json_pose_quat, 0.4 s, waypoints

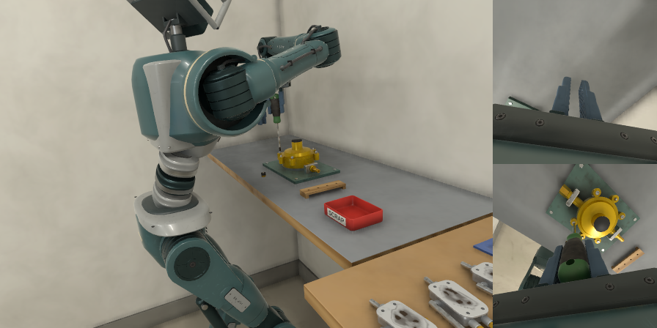R 374 131 213, 0 -3 -100, 71 -71 2, 32. L 463 401 130, 0 0 -100, 96 27 0, 15. Base. Camera -234 -866 380, 41 87 -29, 88 -45 -11
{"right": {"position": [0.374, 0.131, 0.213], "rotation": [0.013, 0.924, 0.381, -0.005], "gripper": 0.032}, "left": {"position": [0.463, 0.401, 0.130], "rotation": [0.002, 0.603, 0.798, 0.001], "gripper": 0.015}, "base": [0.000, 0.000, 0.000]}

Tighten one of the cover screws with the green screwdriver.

{"right": {"position": [0.374, 0.131, 0.208], "rotation": [0.012, 0.921, 0.390, -0.004], "gripper": 0.000}}
